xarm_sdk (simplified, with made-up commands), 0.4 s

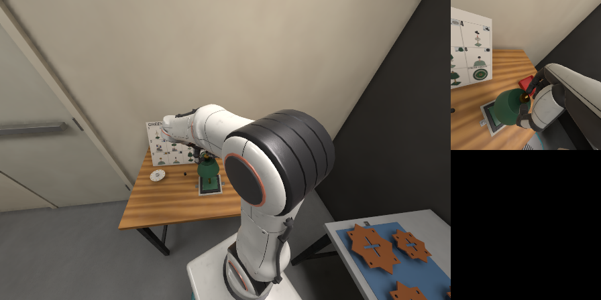R 519 -66 242, 1 1 -100, 21 -98 -1, 19, tips 24 38 155, 24 95 157, 9 62 105, -14 57 93, -30 56 84. Camera 13 116 797, 64 -36 -68, -49 -87 0
arm.set_servo_cartesian([519.1, -66.0, 241.9, -179.4, -0.8, 12.0])
arm.set_gripper_position(117)
arm.move_thumb(23.8, 38.2, 154.6)
arm.move_index(24.0, 94.9, 156.8)
arm.move_middle(8.6, 61.7, 105.0)
arm.move_ring(-13.7, 57.4, 93.4)
arm.move_little(-30.2, 55.7, 84.3)

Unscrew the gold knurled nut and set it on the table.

arm.set_servo_cartesian([519.4, -62.0, 238.8, -179.8, 0.4, -36.9])
arm.move_thumb(23.8, 38.3, 154.6)
arm.move_index(23.9, 94.3, 156.7)
arm.move_middle(8.3, 61.8, 105.0)
arm.move_ring(-13.8, 57.5, 92.9)
arm.move_little(-29.9, 55.6, 84.2)
